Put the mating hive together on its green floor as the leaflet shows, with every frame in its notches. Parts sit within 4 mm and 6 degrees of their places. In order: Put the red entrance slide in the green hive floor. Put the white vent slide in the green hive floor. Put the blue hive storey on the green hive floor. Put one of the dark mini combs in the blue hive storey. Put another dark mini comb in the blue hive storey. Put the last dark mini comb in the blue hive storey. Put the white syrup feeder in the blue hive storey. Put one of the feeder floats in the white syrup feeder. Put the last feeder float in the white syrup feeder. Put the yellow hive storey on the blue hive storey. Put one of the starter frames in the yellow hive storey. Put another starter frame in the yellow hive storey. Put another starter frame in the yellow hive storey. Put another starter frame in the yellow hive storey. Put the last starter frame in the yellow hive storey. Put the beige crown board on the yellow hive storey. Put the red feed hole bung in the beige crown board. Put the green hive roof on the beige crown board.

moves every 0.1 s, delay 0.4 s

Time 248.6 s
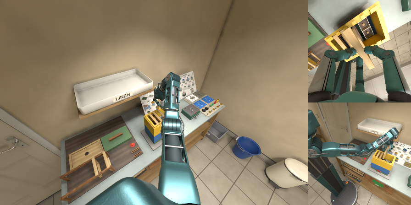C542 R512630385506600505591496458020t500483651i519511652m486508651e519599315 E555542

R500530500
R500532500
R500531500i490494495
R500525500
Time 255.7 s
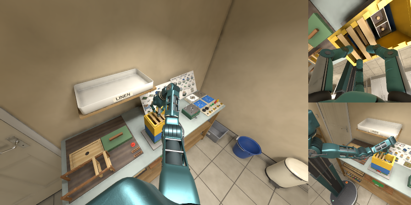C542 R506645380491600496589506454037t500473653i523514652m477513652e518606310 E555542

B439500500
B434500501
B431500501
B430500501
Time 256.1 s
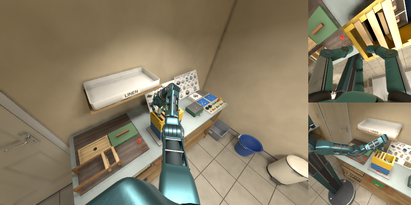C542 R506645381491600496589506454037t500473653i523514652m477513652e520606311 E555542

B430500501
B431500501
B433500501
B437500500
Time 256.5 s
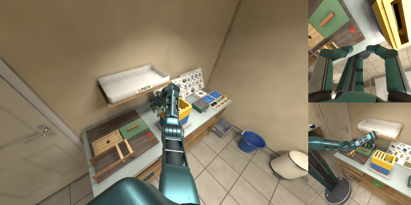C542 R506645381491600496589506454037t500473653i523514652m477513652e519606311 E555542

B442500500
B448500500
B456500501
B464500501
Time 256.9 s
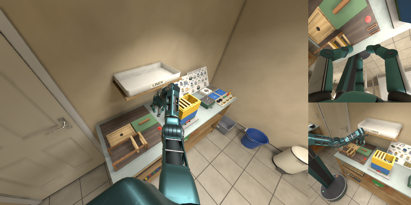C542 R506645381491600496589506454037t500473653i523514652m477513652e520606312 E555542

B472500501
B482500500
B492500500
hold
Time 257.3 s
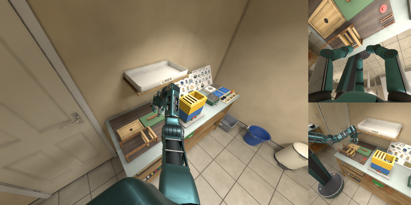C542 R507644381492600497589506454037t500473653i523514652m477513652e521606312 E555542

hold
hold
hold
hold
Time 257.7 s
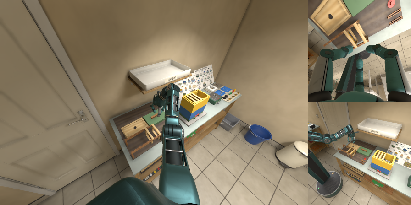C542 R507644381492600497589506454037t500473653i523514652m477513652e521606312 E555542

R495507496501500499500
R491517493501500498500
R487528490501499498500
R483534488501499497500
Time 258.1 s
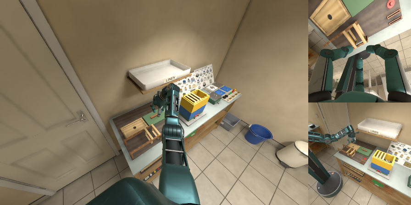C542 R506645381491600496589506454037t500473653i523514652m477513652e519606311 E555542

R480539486502499496500
R478540485502499496500
R478541484502498496500
R479540485502498496500
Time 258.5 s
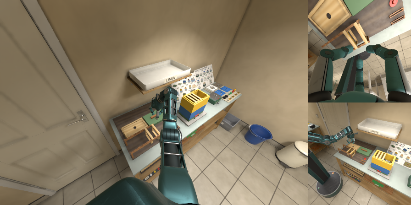C542 R503651378493600498589505455037t500473653i523514652m477513652e517612308 E555542

R481537486502499497500
R485533488502499497500
R489529491
R492526494501500499500
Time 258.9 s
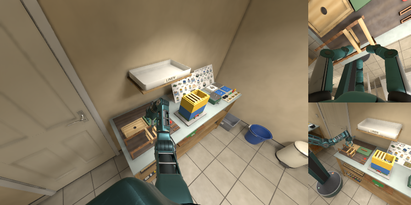C542 R495668372499600500590501456037t500473653i523514652m477513652e511624300 E555542

R496522497
R498519499
R499510500
R500503500
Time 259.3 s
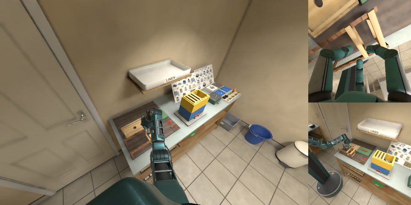C542 R488681367503600502591498458037t500473653i523514652m477513652e507631293 E555542

hold
hold
R500503501500499499500
R500507501
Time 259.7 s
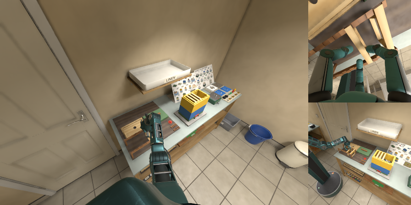C542 R487690366504600503590498457037t500473653i523514652m477513652e506632291 E555542

R500511501
R500513501
R500509500
hold
hold
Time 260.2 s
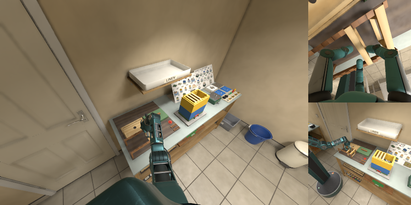C542 R487692367505600503591497458037t500473653i523514652m477513652e506632292 E555542

hold
Rt500505500i495497500m504498500
Ri492495500m508495500
Rt500505500i496498500m505497500
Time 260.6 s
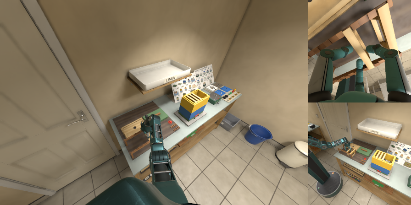C542 R487696367505600503591497458037t500473653i523514652m477513652e506632292 E555542

Rt500505500i495497500m504498500
Rt500501500i498499500m501500500
R500500500t500503498i494496497m505497498
Rt500506497i490494495m509495496
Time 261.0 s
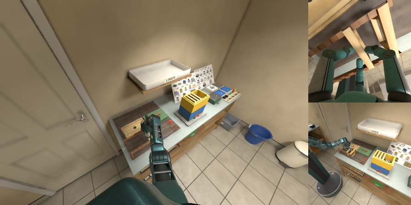C542 R487696367505600503591497458028t500477653i519511653m481511652e506632292 E555542

Rt500508496i487493493m511493494
Ri488493494
hold
hold
R500489500
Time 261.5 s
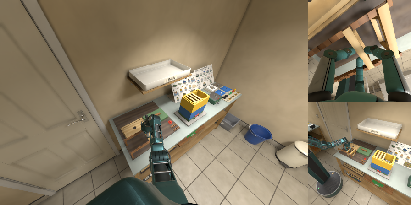C542 R487696367505600503591497458023t500481651i518511653m484509652e506632292 E555542

R500479500
R500471500
R500468500
R500466500
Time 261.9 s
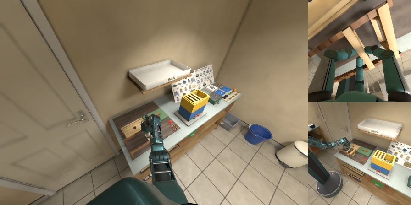C542 R487695367505600503591497458020t500483650i519511653m486508650e506632292 E555542

R500467500
R500467500
R501467501
R503467502
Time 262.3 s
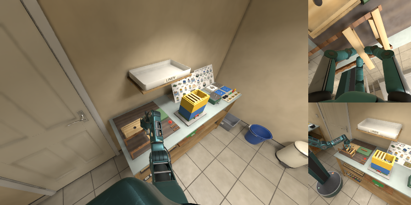C542 R487685367505600503591497458020t500483650i519511653m486508650e506632292 E555542

R507468504
R512468508
R517468512
R522465515
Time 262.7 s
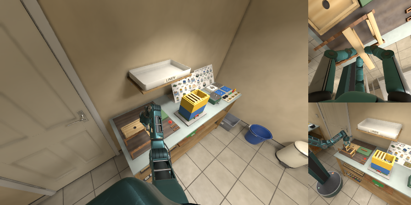C542 R487669367505600503591497458020t500483650i519511653m486508650e506630294 E555542

R525461517
R527458518
R526458518499499500500
R525460517
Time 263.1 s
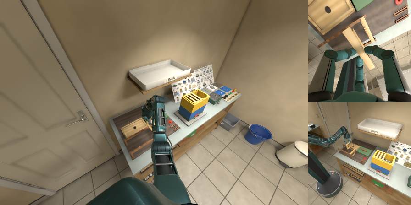C542 R493655371505600503591497458020t500483650i519511653m486508650e508624300 E555542

R524462516
R519470513501500500500
R513480509
R506490504
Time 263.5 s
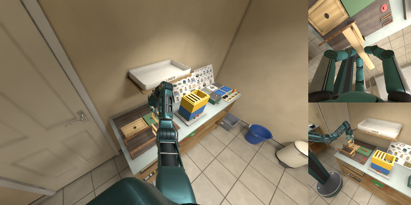C542 R503637379504600502591497459020t500483650i519511653m486508650e514610309 E555542

hold
hold
hold
hold
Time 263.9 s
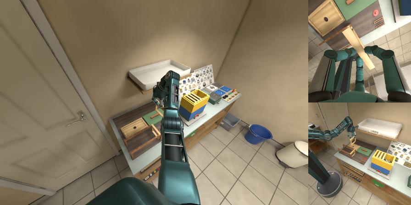C542 R511626384504600503591497459020t500483650i519511653m486508650e518597315 E555542

hold
B505500500
B513500500
B522500500
B531500499
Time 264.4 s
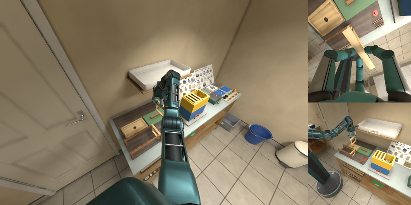C542 R511626384504600503591497459020t500483650i519511653m486508650e519597316 E555542

B539500499
B547500499
B553500499
B559500499
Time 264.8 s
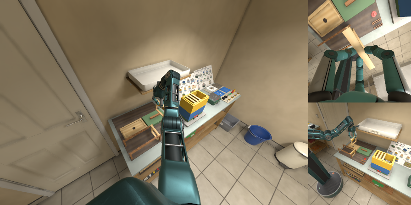C542 R511626384505600503591497459020t500483650i519511653m486508650e520597317 E555542

B564500499
B568500499
B570500498
B571500498
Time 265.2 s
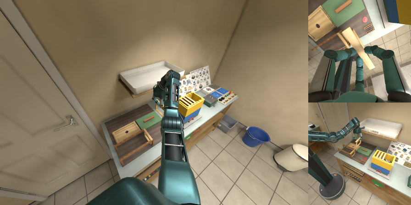C542 R511626384505600503591497459020t500483650i519511653m486508650e519597316 E555542

B571500498
B569500499
B567500499
B564500499
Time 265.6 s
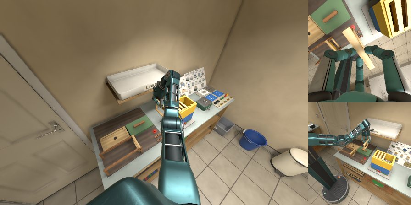C542 R511626384504600503591497459020t500483650i519511653m486508650e519597316 E555542

B559500499
B553500499
B547500499
B539500499
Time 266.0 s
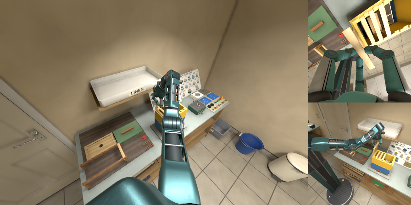C542 R511626384504600503591497459020t500483650i519511653m486508650e518597315 E555542

B531500499
B522500500
B513500500
hold
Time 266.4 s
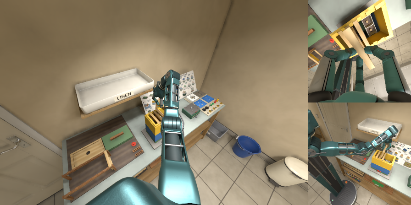C542 R510626383504600503591497459020t500483650i519511653m486508650e518597315 E555542

hold
hold
hold
hold
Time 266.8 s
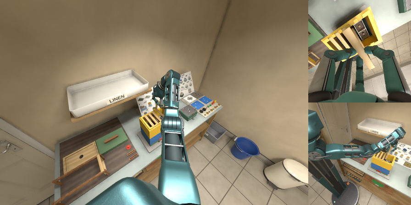C542 R510626383504600503591497459020t500483650i519511653m486508650e518597315 E555542

hold
R502504503502500498500
R502506503503501497500
R501508502503501497500
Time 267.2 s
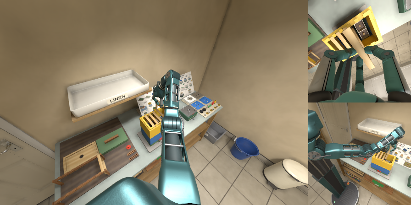C542 R511626384505600503591497459020t500483650i519511653m486508650e519597316 E555542

R501509501
R500507501
R501502501
hold
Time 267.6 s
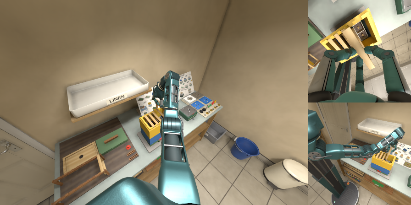C542 R511628384507600505591496459020t500483650i519511653m486508650e518598315 E555542

hold
hold
hold
hold
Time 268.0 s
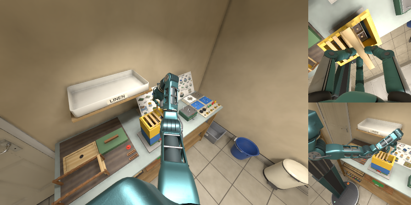C542 R511630385508599506591495458020t500483650i519511653m486508650e518600314 E555542

R499500500
hold
hold
R500499499
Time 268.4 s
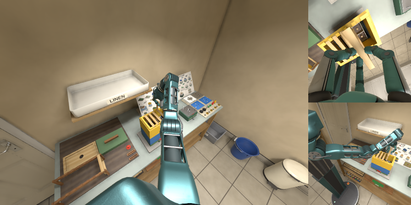C542 R512630385508599507591495458020t500483650i519511653m486508650e518600314 E555542

hold
R500501499
R500503499501500499500
R500508499
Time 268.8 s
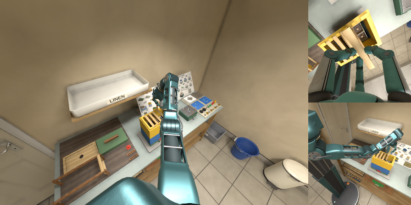C542 R511630385508599507591495458020t500483650i519511653m486508650e518600314 E555542

R499515499
R499523500
R500528500
R500531500
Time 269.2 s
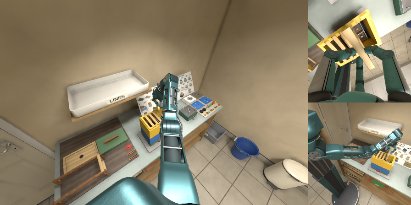C542 R511631385509599507591495458020t500483650i519511653m486508650e517601314 E555542

R500531500
R500529499
R500523500
R500515500
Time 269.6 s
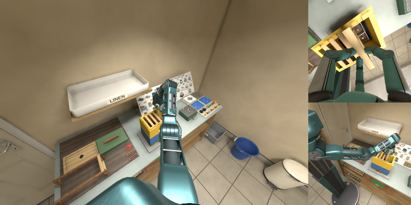C542 R511641385509599507591495458020t500483650i519511653m486508650e517605312 E555542

hold
hold
hold
R500502499
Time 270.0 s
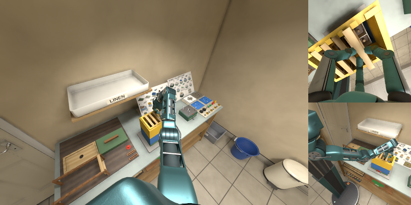C542 R511652385509599507591495458020t500483650i519511653m486508650e517610309 E555542

R500504500
R500506500
R500506500
R500507500
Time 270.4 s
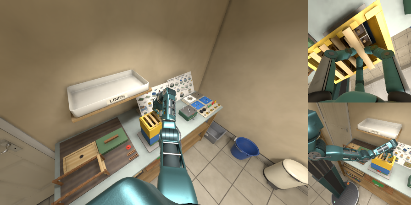C542 R511653385509599507591495458020t500483650i519511653m486508650e517611309 E555542

R500506501
hold
hold
Rm507496497
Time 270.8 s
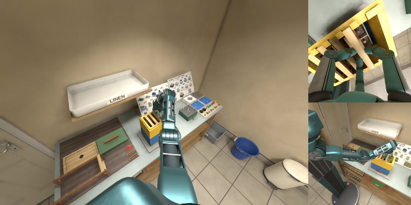C542 R511656385509599507591495458020t500483650i519511653m486508650e517611309 E555542

R500502500t500502500i491495496m503498499
Rt500497501i497498498m498501501
Rt500494502i501501500m494504502
Rt500493501i502501499m493504502
Rt500494502i501501500m492505503
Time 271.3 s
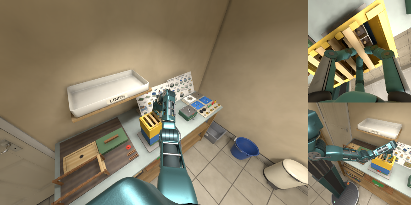C542 R511656385509599507591495458019t500483650i519511653m486508650e517611309 E555542

Rt500497501m491505503
Rt500500501m491505503
Rm490505503
Rt500501500m490506503
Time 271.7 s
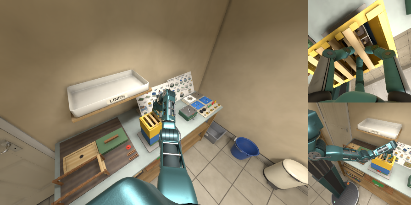C542 R511656385509599508591495458025t500478652i520512653m485509650e517611309 E555542

Rm490506503
R499502497t500498499i501501500m488507503
R499497496t500497499i502501500m486508503
R498491496499500501500m485509503
R497487496m486508503
R496485496499500501500m490506502
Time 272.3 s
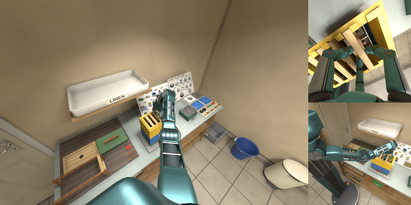C542 R511656386509599508591495458029t500476653i521512653m482510651e517611309 E555542

R494485495498500501500m493504501
R493486494497500502500m494503501
R495491496m497502501
R499496498m503498500
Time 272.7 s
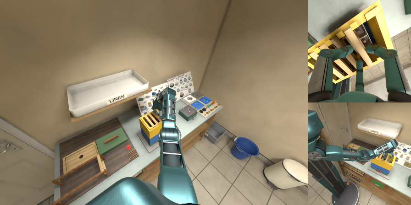C542 R511653385508599507591496458039t500473652i523513653m473515653e517610309 E555542

Rm507496499
Rm508495498
hold
hold
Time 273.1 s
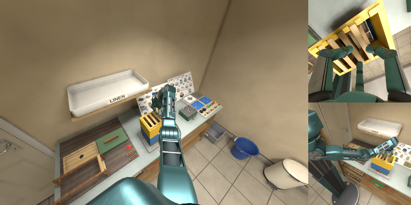C542 R509648383506600504591496459043t500473652i523513653m468518654e517608311 E555542

R500500500
hold
hold
hold
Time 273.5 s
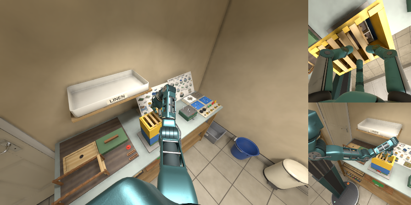C542 R509648383506600504591496459037t500473652i523513653m476514653e517609310 E555542

hold
R500500500
hold
hold
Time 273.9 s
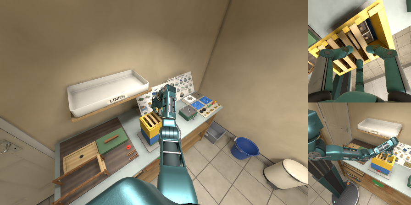C542 R509648383506600504591496459037t500473652i523513653m476514652e517608310 E555542

R500500500
hold
hold
hold
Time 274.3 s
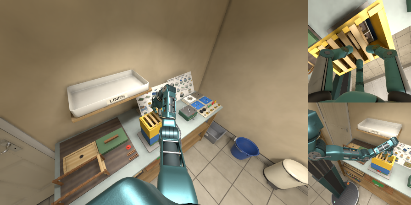C542 R509648383506600504591496459037t500473652i523513653m476514652e517608310 E555542

hold
hold
hold
hold
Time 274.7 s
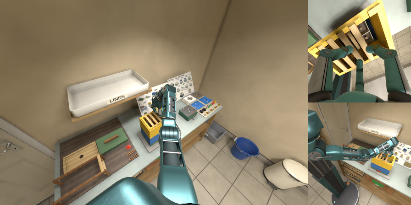C542 R509648383506600504591496459037t500473652i523513653m476514652e517608310 E555542

hold
hold
hold
hold
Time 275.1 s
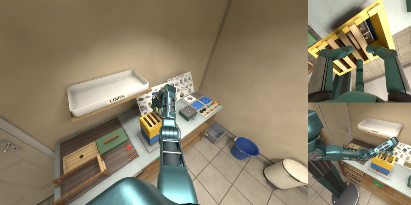C542 R509648383506600504591496459037t500473652i523513653m476514652e517608310 E555542

B497500500
B490500500
B480500500
B470500500
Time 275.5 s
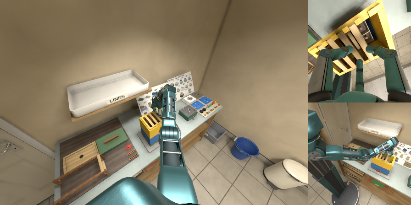C542 R509648383506600504591496459037t500473652i523513653m476514652e517608310 E555542

B460500500
B452500500
B445500500
B440500500
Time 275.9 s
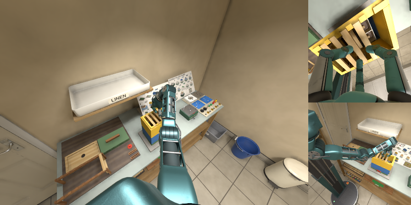C542 R508648383506600504591496459037t500473652i523513653m476514652e516608310 E555542

B435500500
B432500500
B430500500
B430500500
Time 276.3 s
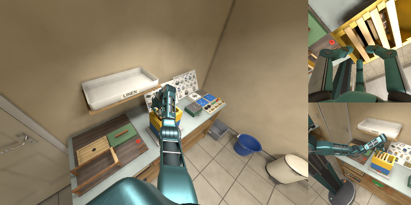C542 R509648383506600504591496459037t500473652i523513653m476514652e519608312 E555542

B431500500
B434500500
B439500500
B445500500
